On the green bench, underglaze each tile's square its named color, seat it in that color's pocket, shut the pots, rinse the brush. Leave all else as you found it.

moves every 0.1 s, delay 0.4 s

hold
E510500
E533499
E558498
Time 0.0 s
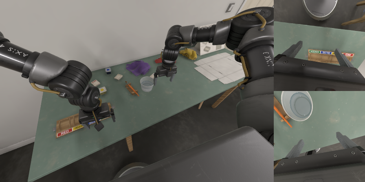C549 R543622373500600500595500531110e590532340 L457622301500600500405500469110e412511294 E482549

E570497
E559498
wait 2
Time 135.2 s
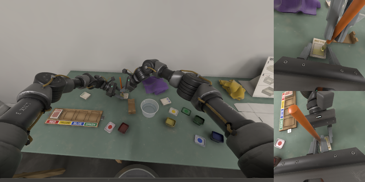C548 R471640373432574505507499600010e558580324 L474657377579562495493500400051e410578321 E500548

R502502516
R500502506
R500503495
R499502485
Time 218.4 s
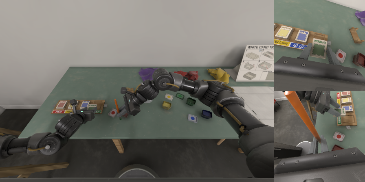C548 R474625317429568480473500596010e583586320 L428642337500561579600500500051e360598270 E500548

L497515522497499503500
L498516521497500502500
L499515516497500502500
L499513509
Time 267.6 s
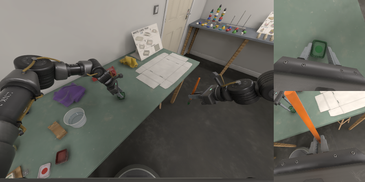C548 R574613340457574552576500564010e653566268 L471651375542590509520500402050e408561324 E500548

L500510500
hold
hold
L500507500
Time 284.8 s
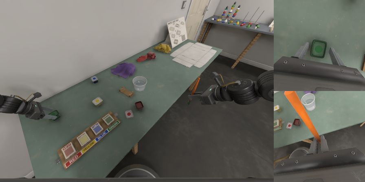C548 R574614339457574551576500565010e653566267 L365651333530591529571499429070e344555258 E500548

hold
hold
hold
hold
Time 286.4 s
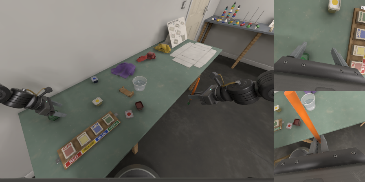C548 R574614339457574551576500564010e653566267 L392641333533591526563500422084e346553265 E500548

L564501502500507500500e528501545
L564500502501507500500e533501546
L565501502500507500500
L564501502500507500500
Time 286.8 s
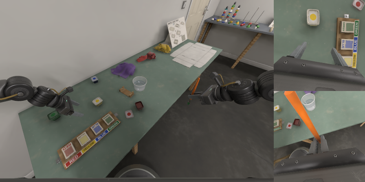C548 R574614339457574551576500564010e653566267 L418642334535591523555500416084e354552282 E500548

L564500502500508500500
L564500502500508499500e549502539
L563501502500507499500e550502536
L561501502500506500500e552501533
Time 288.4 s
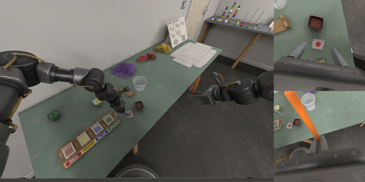C548 R574614339457574551576500565010e653566267 L484643336540591514532500405084e400555321 E500548

hold
hold
hold
hold
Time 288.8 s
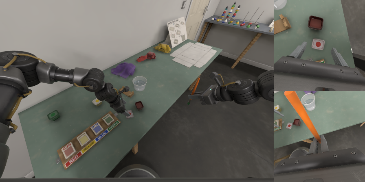C548 R574614339457574551576500565010e653566267 L484643336540591514532500405084e400555321 E500548

hold
hold
hold
L503514501
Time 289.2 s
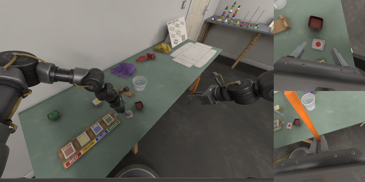C548 R574614339457574551576500565010e653566267 L484643336540591514532500405084e400555321 E500548

L506528502
L508534502499501499500
L507529503
L505523502
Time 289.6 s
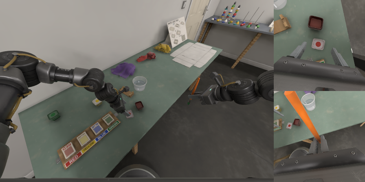C548 R574614339457574551576500565010e653566267 L484643337540591514532500405084e401556321 E500548

L504518501
L503510500
L501504500
hold
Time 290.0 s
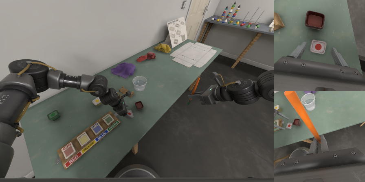C548 R574614339457574551576500565010e653566267 L487656337541591512531499405084e404566321 E500548

L499500500500500500460
L499500500500500500460
L500500500500500500460
L500500500500500500460
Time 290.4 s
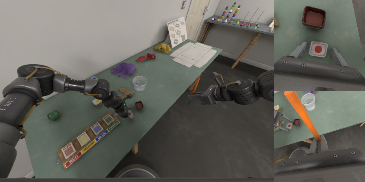C548 R574614339457574551576500565010e653566267 L488659338541591513531499405084e405568321 E500548

L500500499500500500460
L500500499500500500490
L500500500500500500490
L500500500500500500490
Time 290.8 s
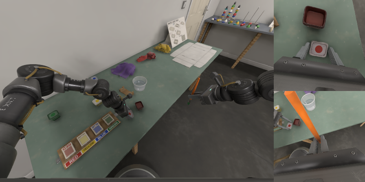C548 R574614339457574551576500565010e653566267 L488659338541590513531499405060e405568321 E500548

hold
hold
hold
hold
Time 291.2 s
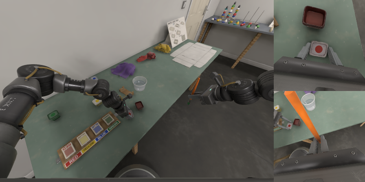C548 R574614339457574551576500565010e653566267 L488659338541590512531499405059e405568321 E500548

hold
hold
hold
L499500500
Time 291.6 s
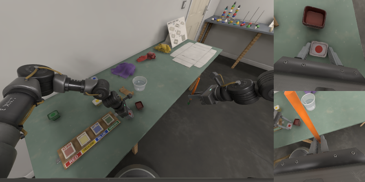C548 R574614339457574551576500565010e653566267 L488659338541590513531499405059e405568321 E500548

hold
hold
hold
hold
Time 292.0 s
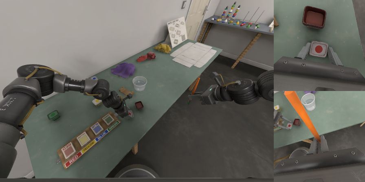C548 R574614339457574551576500565010e653566267 L488659338541590513531499405059e405568321 E500548

hold
hold
hold
L500488500e501488502
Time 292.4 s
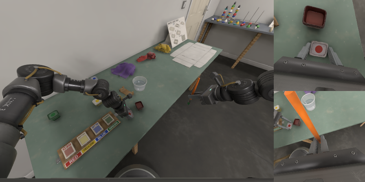C548 R574614339457574551576500565010e653566267 L488659338541590513531499405059e405568321 E500548

L500476500
L500468505
L500467510
L501471518500499500500
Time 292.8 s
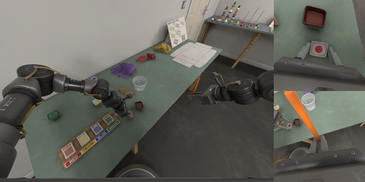C548 R574614339457574551576500565010e653566267 L488659338541591512531499405059e405567321 E500548

L501479523
L500489517
hold
L500499501
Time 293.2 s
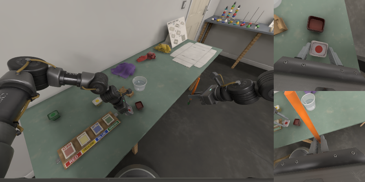C548 R574614339457574551576500565010e653566267 L488647341541590513531499405059e404557322 E500548

hold
hold
hold
hold
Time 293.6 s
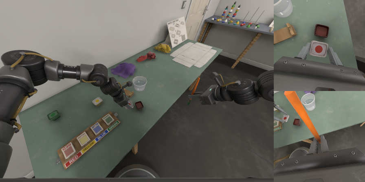C548 R574614339457574551576500565010e653566267 L488643346540591513532499405059e405555322 E500548

hold
L500500499
hold
hold
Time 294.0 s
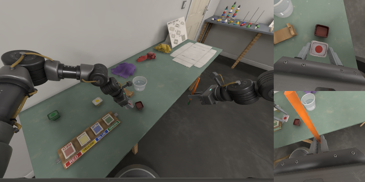C548 R574614339457574551576500565010e653566267 L488642346541590513532499405059e405555322 E500548

hold
hold
hold
hold
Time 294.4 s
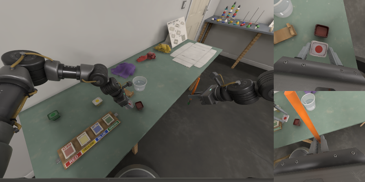C548 R574614339457574551576500565010e653566267 L488642346541590513532499405059e405555322 E500548

hold
L511502505498500502500
L523505510495499503500
L533506513493498504500
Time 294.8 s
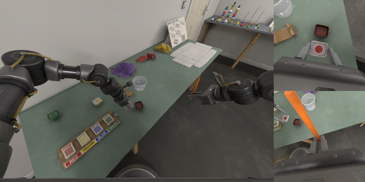C548 R574614339457574551576500565010e653566267 L488642346541590513532499405059e405555322 E500548

L534507513493498504500
L531506512494498504500
L525507510495498503500
L515508505
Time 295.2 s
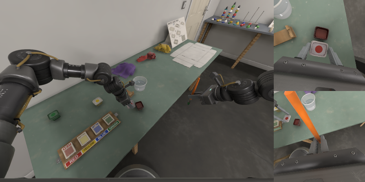C548 R574613339457574551576500564010e653566267 L494644349538592509532496405059e416556326 E500548

L505510500
L499509498
L497506497
L498502496
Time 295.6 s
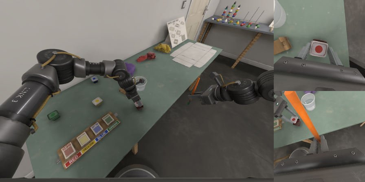C548 R574614339457574551576500564010e653566267 L506647353534594502535489407059e431558327 E500548

L498501496
L499502497502500499500
L499502499505501498500
L499502500506501497500
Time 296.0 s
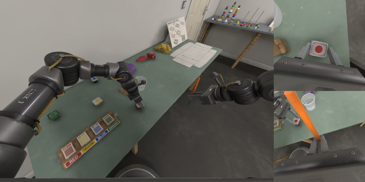C548 R574614339457574551576500565010e653566267 L506650352534594502535490407059e431559327 E500548

L499502500506500496500
L500502499506500496500
L500502499506500497500
L500502500504500498500
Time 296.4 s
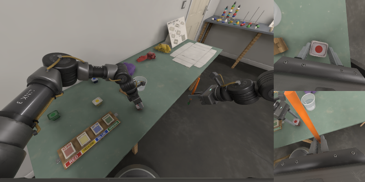C548 R574614339457574551576500565010e653566267 L505650351535593506534493406059e428560327 E500548

hold
hold
hold
hold
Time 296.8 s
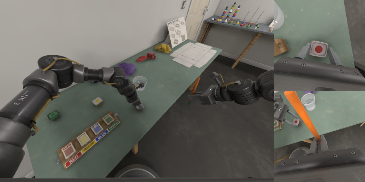C548 R574614339457574551576500565010e653566267 L505651351540591514534499406059e423562326 E500548

hold
L500505500
L499508500
L499511500
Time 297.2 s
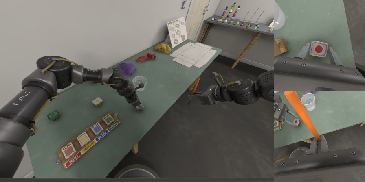C548 R574614339457574551576500565010e653566267 L505651351540590514534500406059e423562326 E500548

L499514500
hold
hold
hold
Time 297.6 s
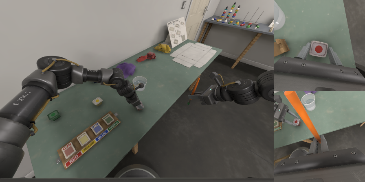C548 R574613340457574551576500565010e653566267 L506651352541590515534500406059e423563327 E500548

hold
hold
L499505500
L499501500499500501510
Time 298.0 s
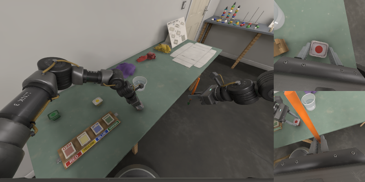C548 R574614340457574551576500565010e653566267 L506652352541590515534500406059e423564327 E500548

hold
hold
L500499499
hold
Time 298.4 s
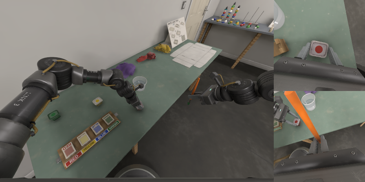C548 R574614339457574551576500565010e653566267 L505652352541590515534500406059e423563326 E500548

L501498500
L500498500500500500460
L500498500500500500460
L500499500500500500460
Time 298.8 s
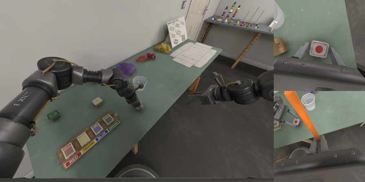C548 R574613339457574551576500565010e653566267 L505652351540590514534500406069e423563326 E500548

L500500500500500500460
L499499500500500500490
L498494499500500500490e500492501
L496489498500500500490
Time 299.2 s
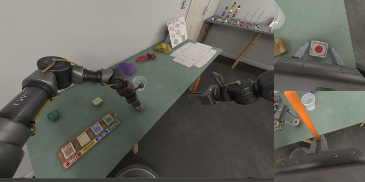C548 R574614339457574551576500565010e653566267 L505652351540590514534500406060e423563326 E500548

L492489497
L488493496
L490497497
hold
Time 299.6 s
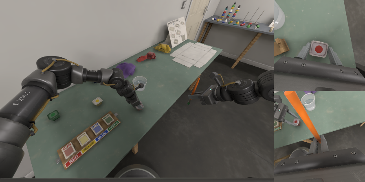C548 R574614339457574551576500565010e653566267 L505650351540590514534500406059e423560326 E500548

hold
hold
hold
hold
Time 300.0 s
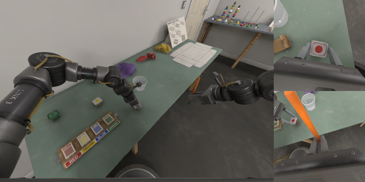C548 R574613339457574551576500565010e653566267 L501647350540590514535500406059e419559326 E500548

hold
hold
hold
hold
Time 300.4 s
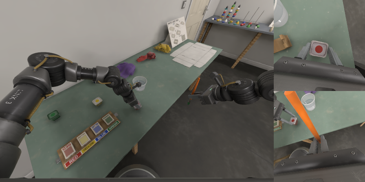C548 R574613339457574551576500565010e653566267 L501648350540590514534499406059e419559326 E500548

hold
hold
hold
hold
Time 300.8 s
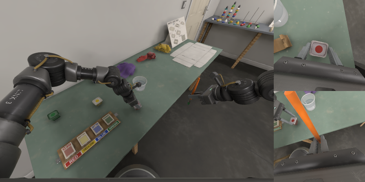C548 R574613339457574551576500565010e653566267 L501648350540590514534499406059e419559326 E500548

hold
hold
hold
hold
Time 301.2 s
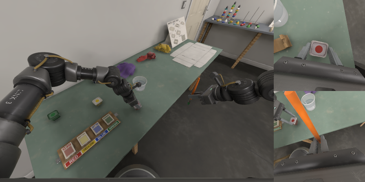C548 R574613339457574551576500565010e653566267 L501648350540590514534499406059e419559326 E500548

hold
hold
hold
hold
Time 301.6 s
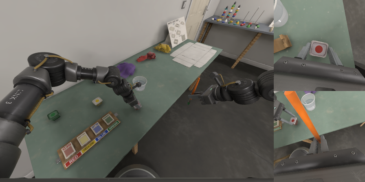C548 R574613339457574551576500565010e653566267 L501648350540590514534499406059e419559326 E500548

hold
hold
hold
hold
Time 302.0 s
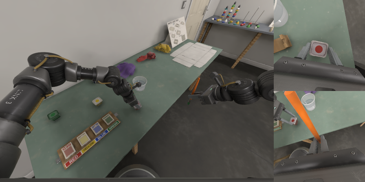C548 R574613339457574551576500565010e653566267 L501648350540590514534499406059e419559326 E500548

hold
hold
hold
hold
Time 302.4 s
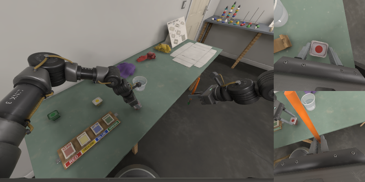C548 R574613339457574551576500565010e653566267 L501648350540590514534499406059e419559326 E500548

hold
hold
hold
hold
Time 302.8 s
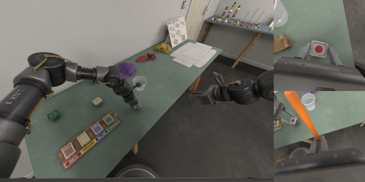C548 R574613339457574551576500565010e653566267 L501648350540590514534499406059e419559326 E500548

hold
hold
hold
hold
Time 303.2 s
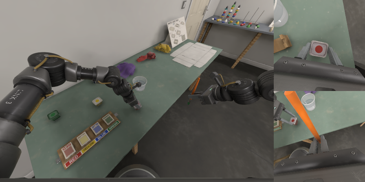C548 R574613339457574551576500565010e653566267 L501648350540590514534499406059e419559326 E500548

hold
hold
hold
hold
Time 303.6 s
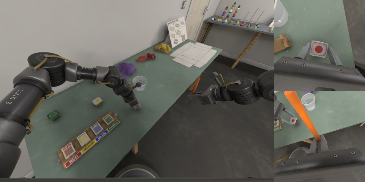C548 R574613339457574551576500565010e653566267 L501648350540590514534499406059e419559326 E500548

hold
hold
hold
hold
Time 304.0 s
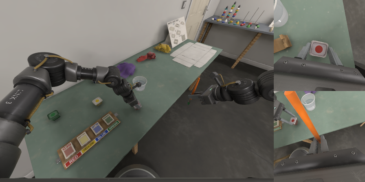C548 R574613339457574551576500565010e653566267 L501648350540590514534499406059e419559326 E500548

hold
hold
hold
hold
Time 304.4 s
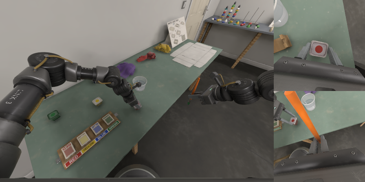C548 R574613339457574551576500565010e653566267 L501648350540590514534499406059e419559326 E500548

hold
hold
hold
hold
